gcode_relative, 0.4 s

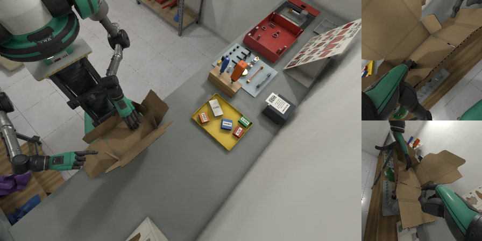R 441 -208 848, 20 31 -93, 49 79 37, 0, tips 33 78 94, 29 110 121, 5 41 64, -9 38 59, -22 38 54. L 378 64 827, -9 1 -100, -98 16 9, 96, tips 15 36 106, 21 -130 106, 4 -131 108, -13 -131 104, -30 -124 84. Base. Camera 813 1 1673, -24 30 -92, 68 73 6

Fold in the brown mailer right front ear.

T1 G91 G1 X-51.4 Y-27.7 Z-6.1 A-0.5 B0.2 C-0.6 S0.0
T2 M100 (middle) 0.9 1.2 0.5
